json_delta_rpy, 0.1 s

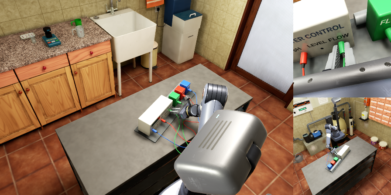R 542 -274 907, 78 29 -56, 35 -94 -1, 14. Base. Camera -136 425 1929, 59 -42 -69, -56 -83 2

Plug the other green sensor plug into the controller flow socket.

{"arm": {"position": {"x": -0.5, "y": -0.3, "z": 0.1}, "grip": 0.00}}
